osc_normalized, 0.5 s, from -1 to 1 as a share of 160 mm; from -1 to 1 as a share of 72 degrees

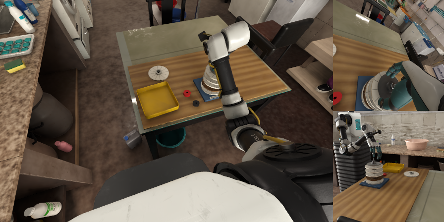R 513 -416 209, 0 0 -100, 84 -54 0, 62, tips 15 8 124, 23 85 126, 6 86 125, -10 41 66, -22 40 59. Base. Camera 70 -26 670, 48 -16 -86, -31 -95 1

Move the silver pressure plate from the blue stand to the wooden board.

[-0.005, -0.211, -0.131, -0.005, 0.004, -0.028, -0.31, 0.000, 0.000, 0.000, 0.000, 0.000, 0.000, 0.000, 0.000, 0.000, 0.000, 0.000, 0.000, 0.005, -0.007, 0.005, 0.000, 0.000, 0.000]
